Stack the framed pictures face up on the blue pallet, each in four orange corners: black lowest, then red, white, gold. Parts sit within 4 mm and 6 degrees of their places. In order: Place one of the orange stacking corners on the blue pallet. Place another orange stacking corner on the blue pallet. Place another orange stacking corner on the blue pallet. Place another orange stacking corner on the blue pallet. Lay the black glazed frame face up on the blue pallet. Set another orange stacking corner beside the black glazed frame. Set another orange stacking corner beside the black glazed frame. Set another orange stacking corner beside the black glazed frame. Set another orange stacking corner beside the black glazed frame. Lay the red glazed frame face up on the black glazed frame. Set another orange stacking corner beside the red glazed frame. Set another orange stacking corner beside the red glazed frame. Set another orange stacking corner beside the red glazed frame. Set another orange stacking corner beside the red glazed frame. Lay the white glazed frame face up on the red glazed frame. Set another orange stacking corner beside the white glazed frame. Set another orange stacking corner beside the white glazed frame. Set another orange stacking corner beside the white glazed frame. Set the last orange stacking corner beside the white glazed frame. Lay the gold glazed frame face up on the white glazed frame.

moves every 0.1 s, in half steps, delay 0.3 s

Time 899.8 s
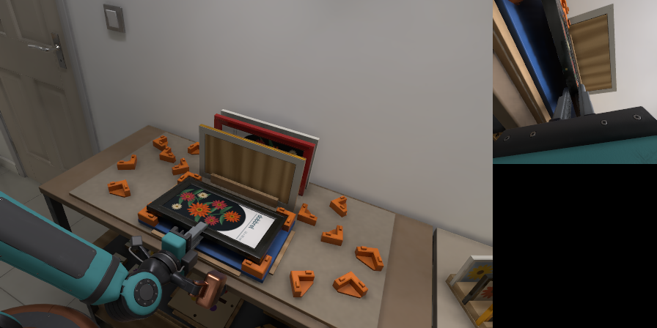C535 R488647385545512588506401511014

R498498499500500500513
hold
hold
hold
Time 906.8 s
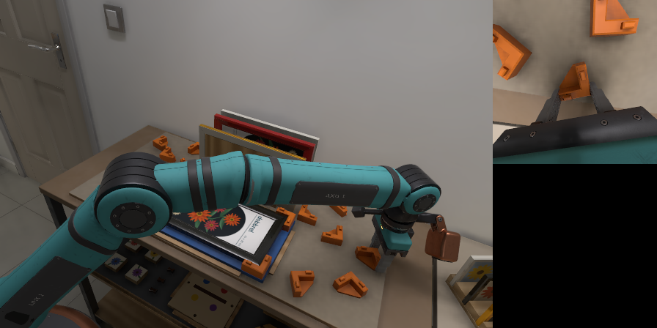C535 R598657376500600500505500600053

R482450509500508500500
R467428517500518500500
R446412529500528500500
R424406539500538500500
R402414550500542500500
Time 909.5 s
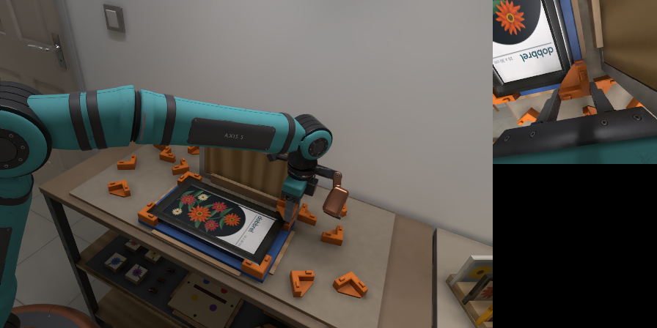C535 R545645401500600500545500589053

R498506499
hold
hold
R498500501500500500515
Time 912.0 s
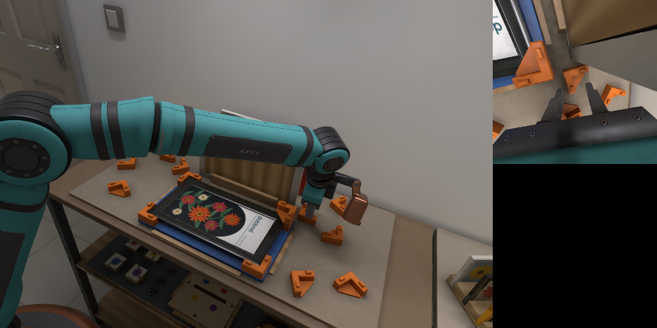C535 R560647408510597523540474588041

R498518499
R498536499
R498546501
R498540501
R498528499
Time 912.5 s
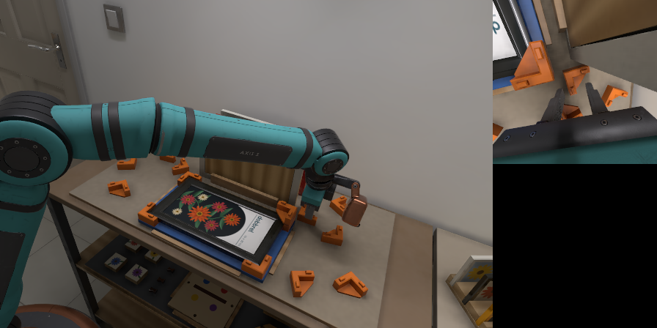C535 R560650408510597523540475588041

R498512499
hold
hold
R498498501500498500460
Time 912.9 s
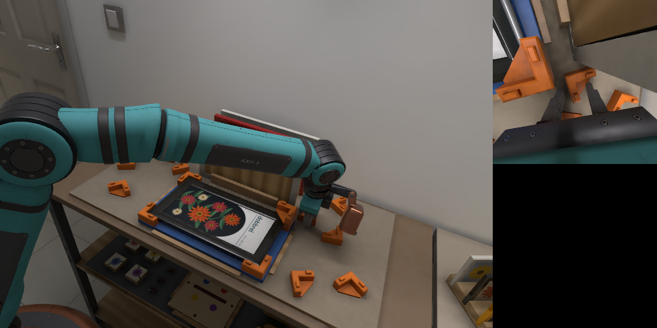C535 R560656408510597523540475588041

hold
hold
hold
hold
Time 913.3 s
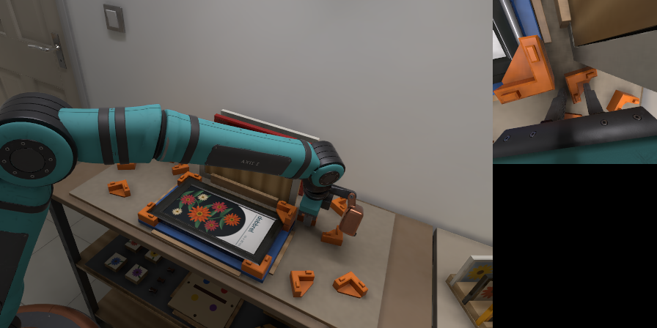C535 R560656408510597523540475588021

hold
R499488498
R501476498501498498500
R509456494499490496500
R517438487498482494500
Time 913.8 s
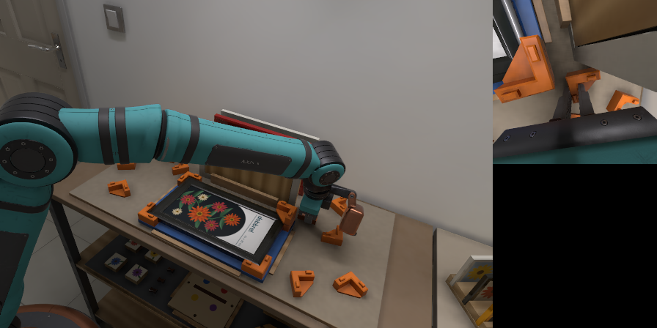C535 R560656408510597523540475588014

R526426481496470493500
R529422471495460491500
R525422462495454489500
R512424453493450489500
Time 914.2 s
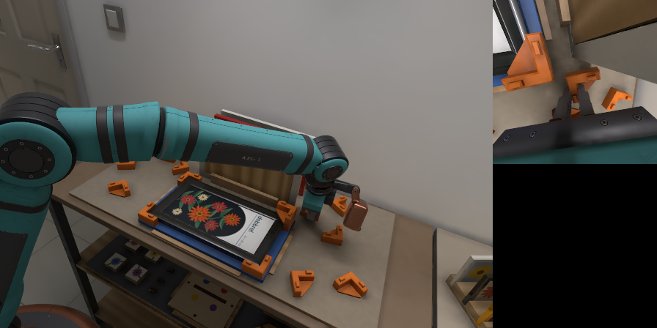C535 R561651408511597523535474590014

R494428446491450490500
R478432442489450491500
R462442438488452493500
R450452437486452495500
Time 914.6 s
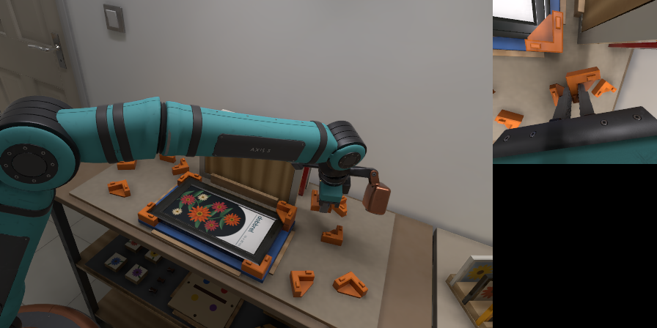C535 R566637402510597523508476597014

R440464438484452496500
R431470438485450498500
R427478439485450498500
R426482441485450498500
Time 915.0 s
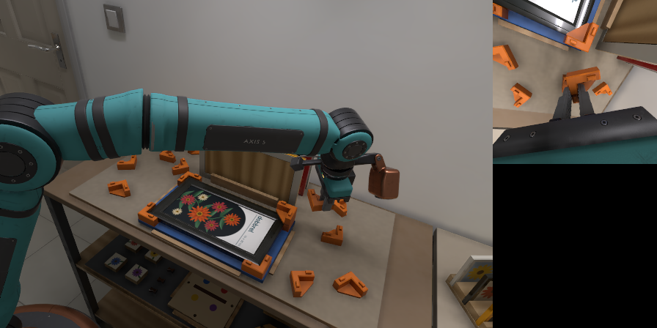C535 R561629393509598519483482597014

R425490444485450500500
R423494444487452499500
R421500445488450501500
R421508445488450501500
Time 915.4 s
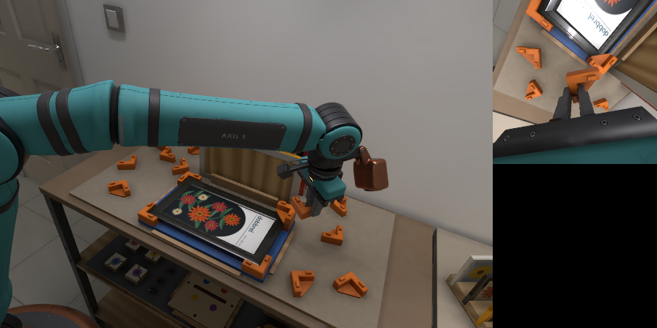C535 R549625382505599512453492588014

R423516446488450501500
R428526449488452503500
R440538454488454503500
R453548463490458503500
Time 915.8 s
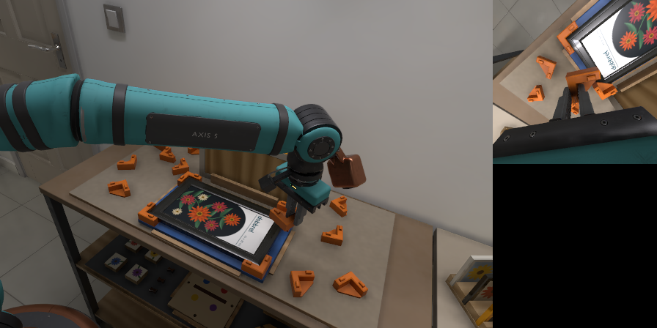C535 R538626374503600507433497574014

R468552475494468502500
R481548484496478501500
R490536492
R497524497
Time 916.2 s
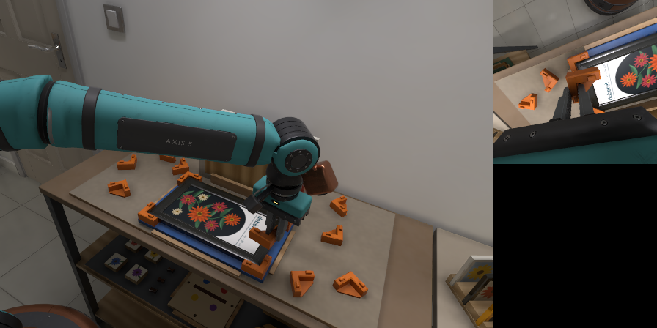C535 R527633366500600501414500551014

R498512499
hold
hold
hold
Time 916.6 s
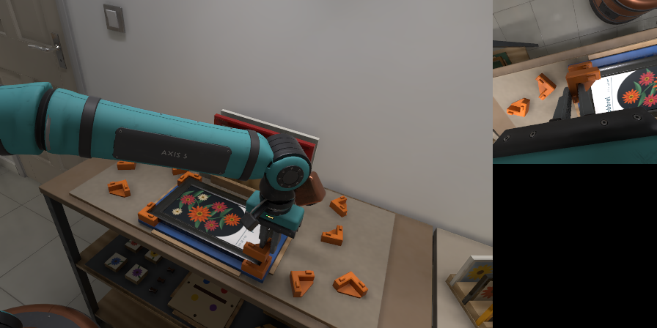C535 R526639365500600499411500545014

R498498499502500499500
R498502499
R498510499501498498500
R498518501501498498500
R498524501
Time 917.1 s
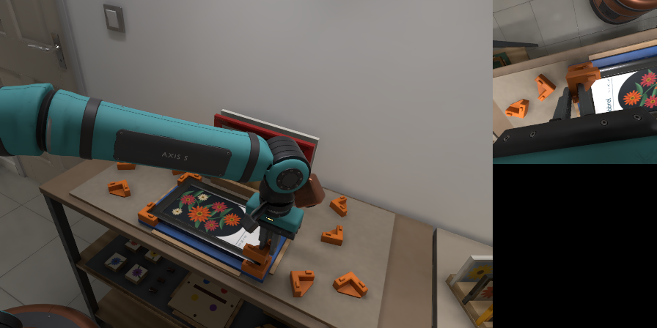C535 R526640365500600500411500545014

R498526501501500498500
R498524499
R498520499
R498512499
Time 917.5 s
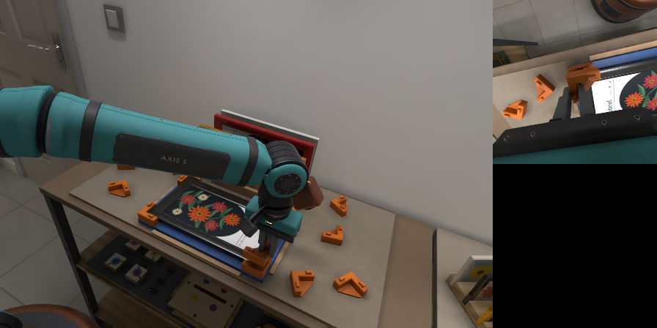C535 R526643365501600500410501545014

R498508499
hold
hold
R498500499500500500515
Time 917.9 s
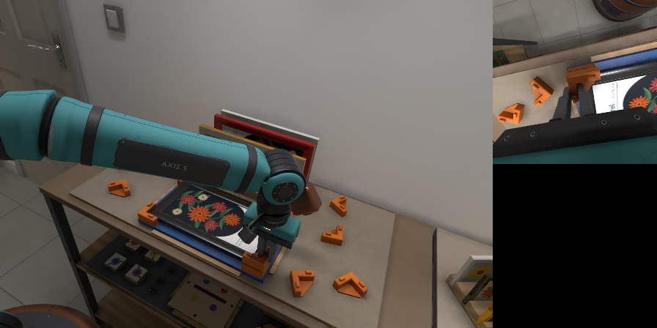C535 R526647365502600501411501545014

hold
hold
hold
hold
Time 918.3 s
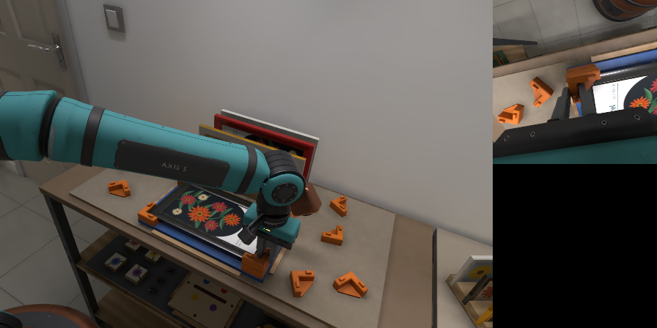C535 R526647365502600501411501545028

R498486501
R499474498
R503452497500496500500
R508438492500490500500
R523440485500480500500
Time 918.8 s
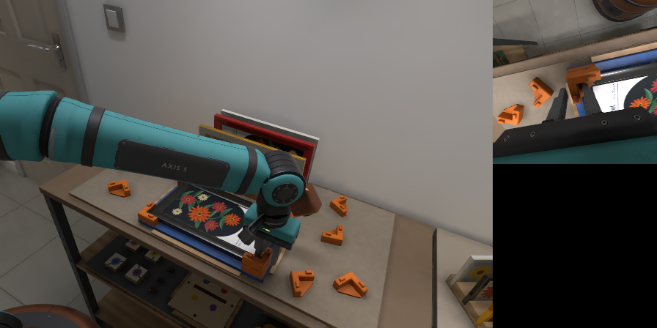C535 R526646365502600501411501545029

R537456475500468500500
R552482469499458502500
R558504463499452502500
R560524463499450502500
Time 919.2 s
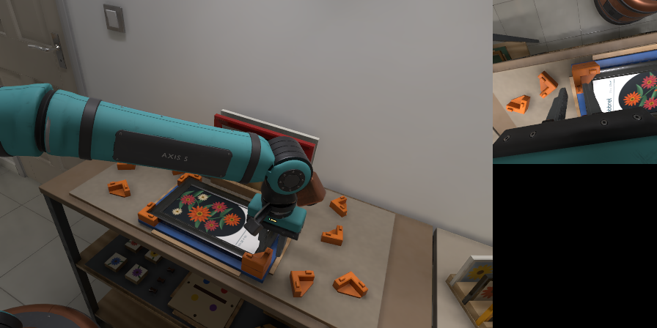C535 R529637363502600501407501536029

R555534464498452501506
R544542470500460500500
R529544478500468500500
R517540485500480500500
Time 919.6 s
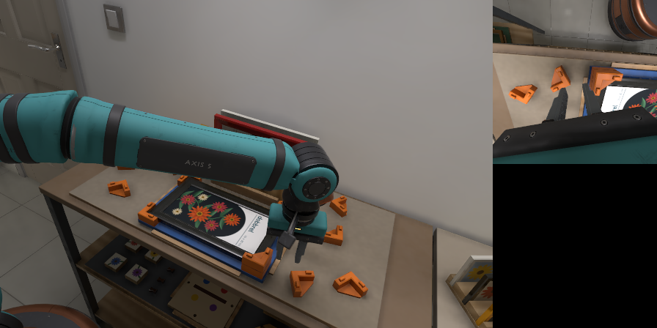C535 R538639358500600501401500513029

R506528492
R501514496
hold
hold
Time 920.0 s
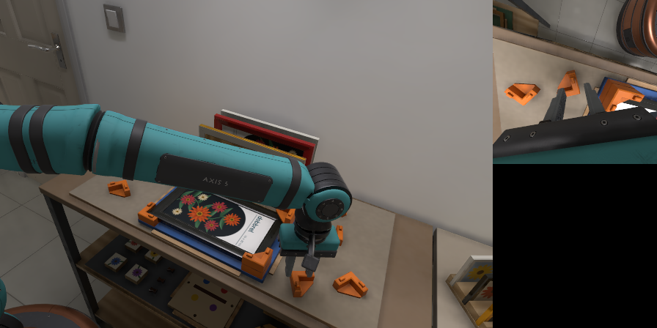C535 R543646354500600500400500495035

hold
R498506499
R498518501
R498534501
R500546500
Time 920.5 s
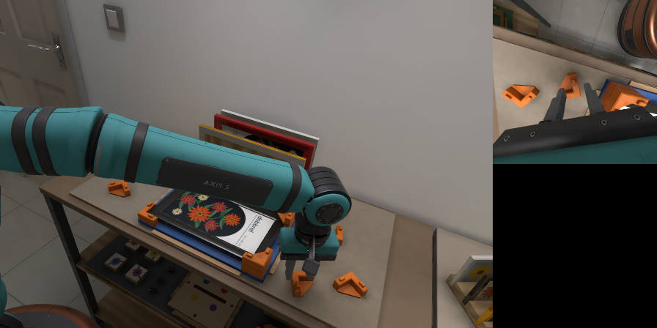C535 R543648354500600500400500495035

R498542499
R498530499
R498512499
R498504499
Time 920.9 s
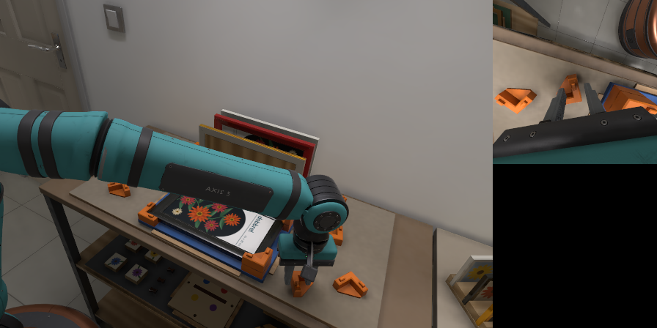C535 R544655354500600500400500495035

hold
R498498499500498500465
hold
hold
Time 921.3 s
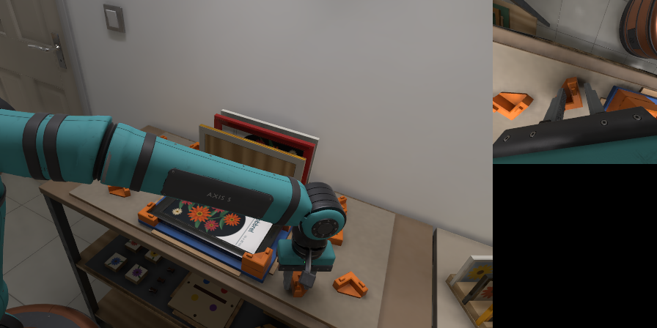C535 R544657354500600500400500495035

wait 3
R498486501
R496472501
R494444508
R487418514500498500500
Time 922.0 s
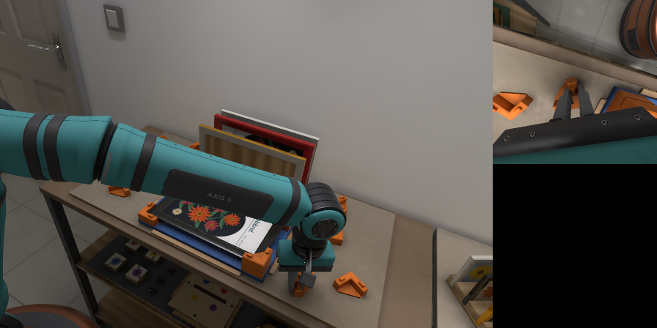C535 R544657354500600500400500494014

R472396528500490500500
R452388538500482500500
R424398550500472500500
R403414555500466500500
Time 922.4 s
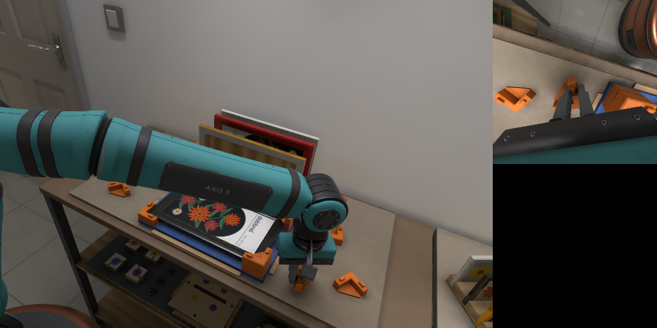C535 R543648355500600500400500494014

R383436559500460500500
R373454559502456499500
R364470558502454499500
R362482556501454502500
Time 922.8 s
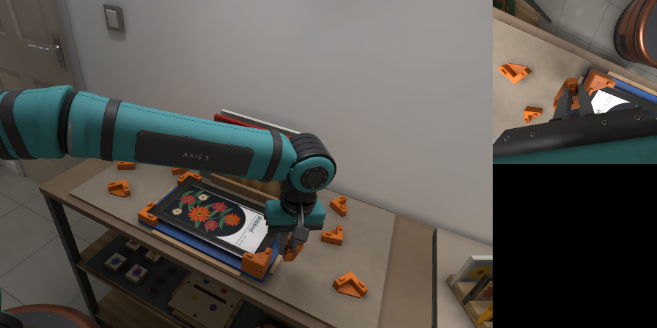C535 R533634362500600500402500481014

R360492557501456502500
R360498557501456502500
R359504555501456502500
R359510553501454502500
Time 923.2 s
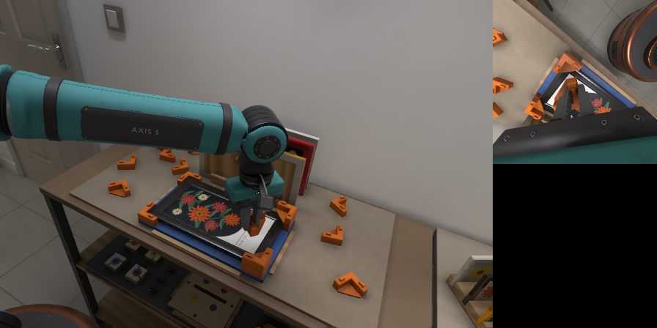C535 R510628373501600500411500454014

R359516553501454502500
R359522553502454501500
R359528553502456499500
R362532550502458499500
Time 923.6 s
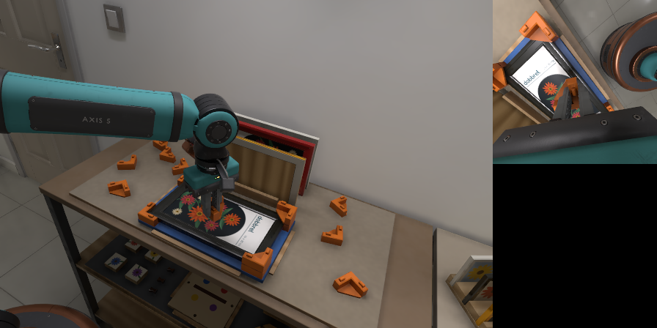C535 R487629382500600499426500433014

R372538547500462500500
R389544541501470502500
R417546531501480502500
R446546521
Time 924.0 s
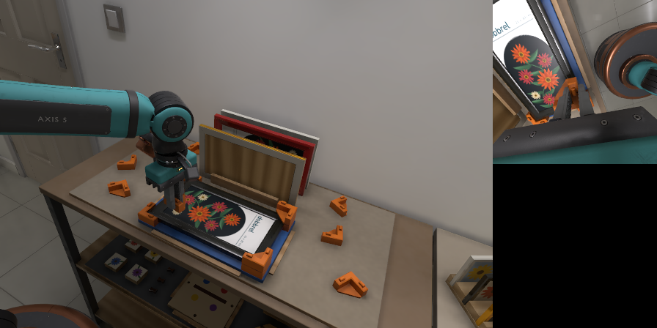C535 R467633390501600500442500418014

R470534510502496501500
R486524504
hold
hold
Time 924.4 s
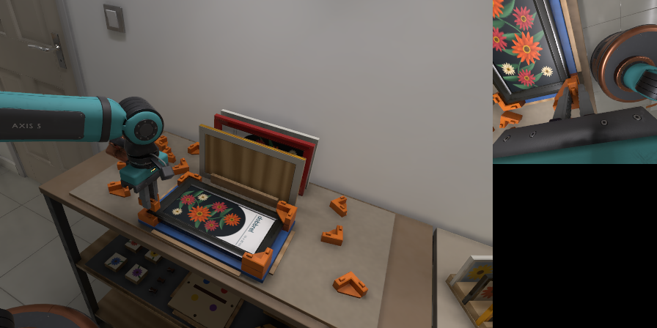C535 R451641396500600500454500411014

hold
hold
hold
R500498500
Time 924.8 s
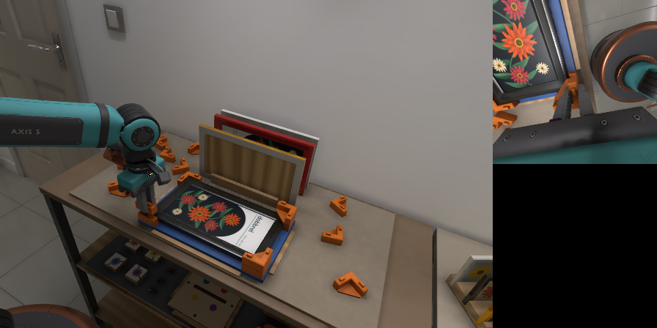C535 R450643396500600500455500411014

R502498499
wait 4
R499504498
R499508498501500502500
R499516498
R499518498
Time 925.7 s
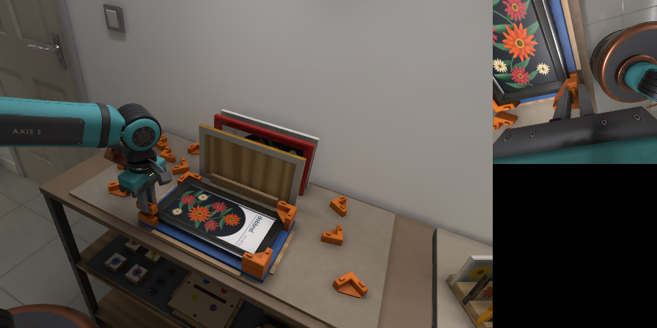C535 R451643396500600500455500411014

R498518499
R498514499
hold
hold
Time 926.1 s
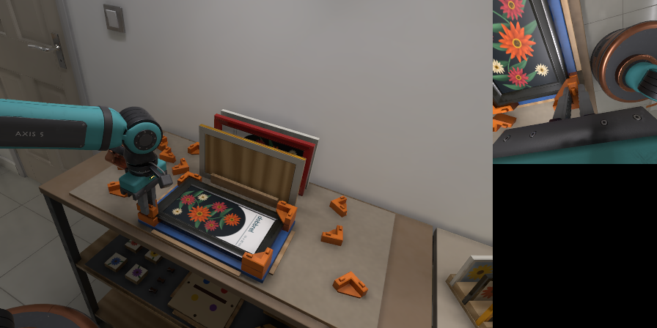C535 R451646396499600501455500411014

hold
R499502498501502502515
hold
hold
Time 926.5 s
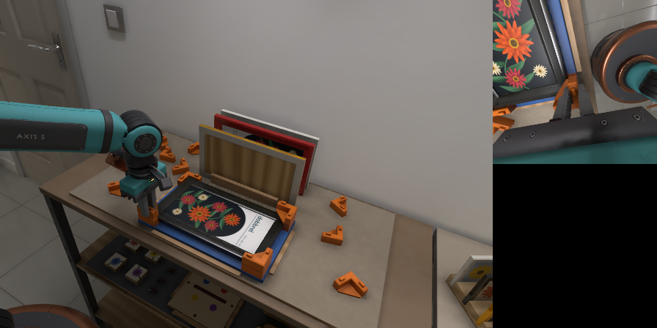C535 R451647396499600500455500411014

R498498499500500500500
R498492499
R498484499
R496468501
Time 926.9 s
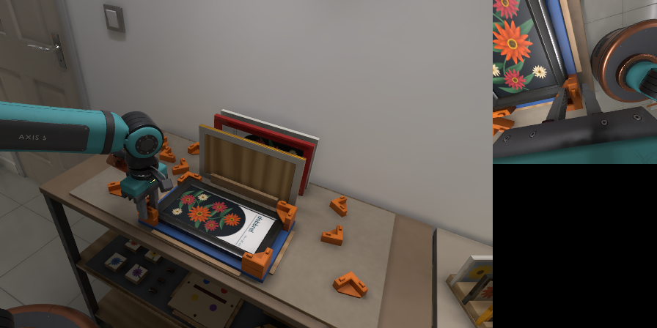C535 R451648396499600501454500411029

R491448505
R479430514
R464418528500504500500
R445424548500510500500
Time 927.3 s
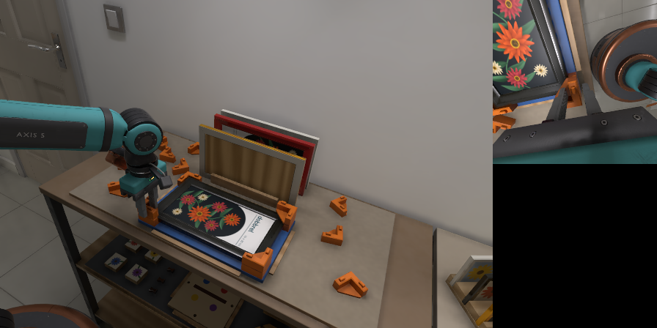C535 R451644396499600500454500411029

R427438567500518500500
R412464582500528500540
R408486589500538500540
R409512593500546500540
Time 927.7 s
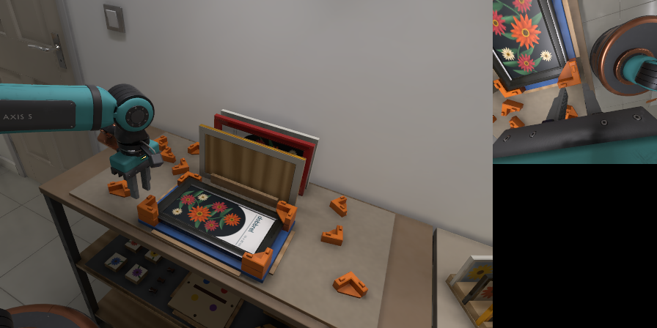C535 R443632403499600500450500413029

R415532591500550500500
R422552586502550499500
R432566577502548499500
R445572563502542499500
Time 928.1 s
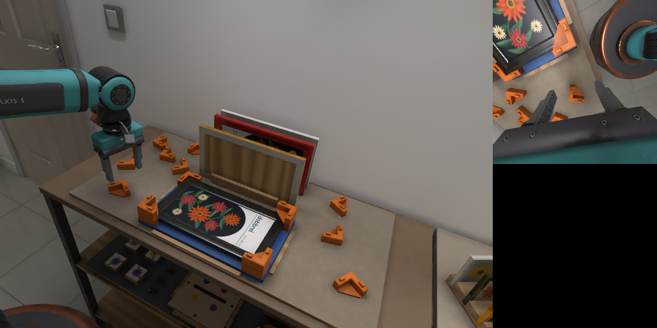C535 R429632418500600499432499427073

R461572546502534499500
R474558528502522501500
R487540514502512501500
R495524505
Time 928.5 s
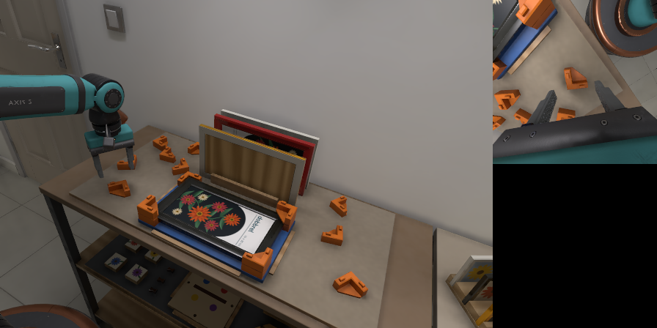C535 R420641428500600499417500444073

R498510501
hold
hold
hold
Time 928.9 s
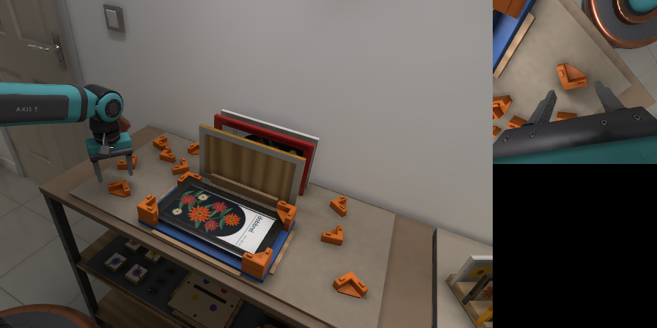C535 R418648431500600500413500451073

R499508498
R499518498
R498536499
R498546499
R498544499
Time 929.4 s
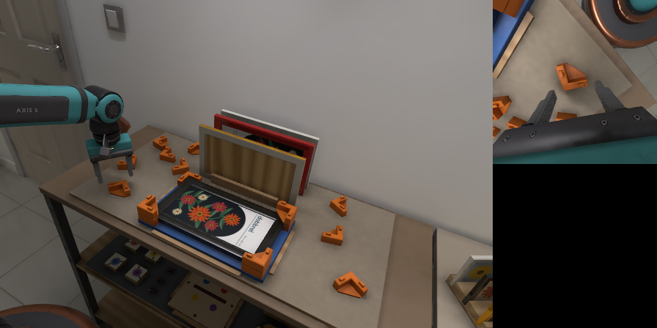C535 R418649431500600500413500451073

R500530500
R499516498
hold
hold
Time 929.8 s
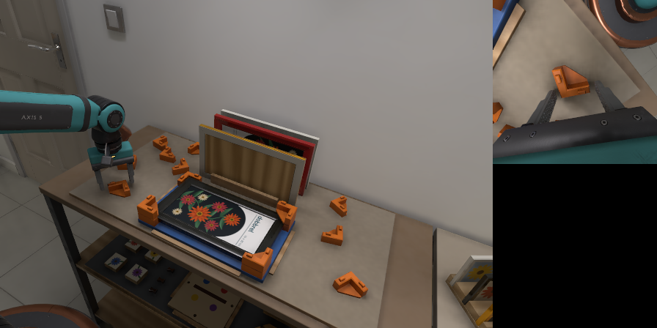C535 R418657431500600500413500451073

R499498498500500500460
R500498500500500500460
R500498500500500500460
R498498499500500500460
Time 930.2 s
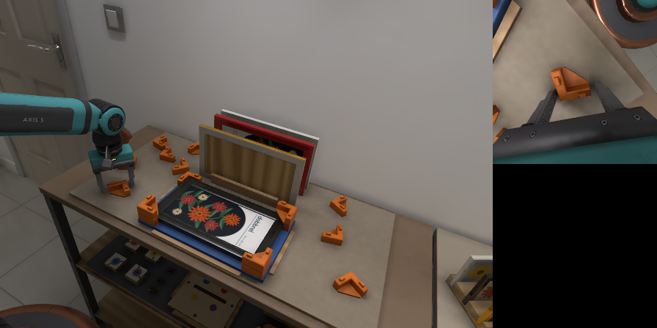C535 R418657431500600500413500451071

R498498499500500500490
R499498498500500500490
R499498498500500500490
hold
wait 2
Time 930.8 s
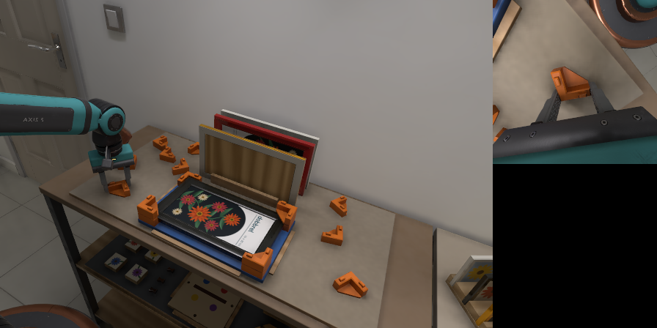C535 R418657431500600500413500451053

hold
R500488500
R504476501500498500500
R519456503500494500500
R539440506500486500500
R569428510500476500500
R595426516500466500500
R619436519499460498500
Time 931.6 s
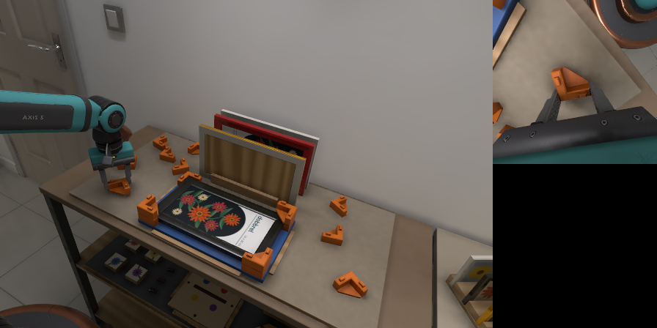C535 R419653431500600500414500449053

R633448524499454498500
R639464524499452498500
R642476526499452498500
R630492523500456500500
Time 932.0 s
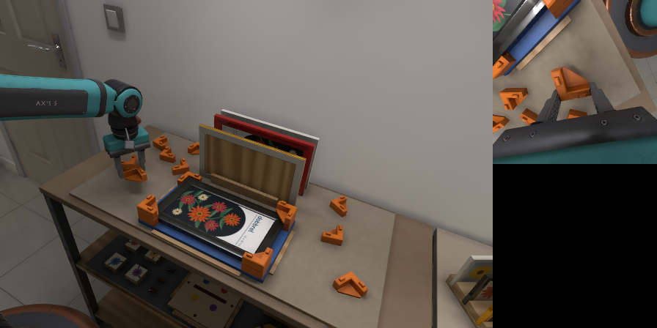C535 R434642434499600500425500434053

R616506522499460498500
R583520517499470498500
R555526510499480498500
R526524505
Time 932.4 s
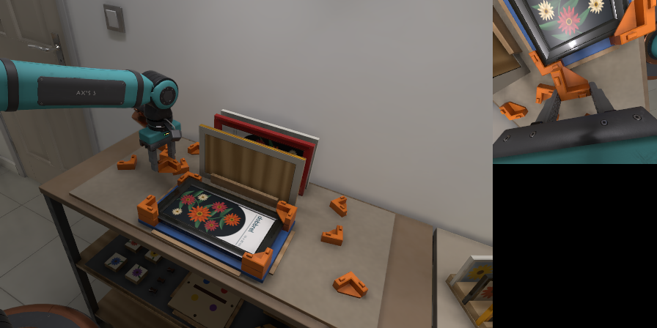C535 R455639438499600500442500418053

R509518502
hold
R498504499
hold
